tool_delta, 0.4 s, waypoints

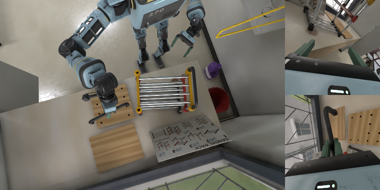R -171 794 37, -13 84 -53, -40 44 80, 14. L 245 1077 488, -56 24 -80, -81 -37 45, 110. Base. Camera 1190, -1 99 16, 100 1 0

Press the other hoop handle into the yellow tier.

R432502446515479458486 L499500500500500500500 B500500500
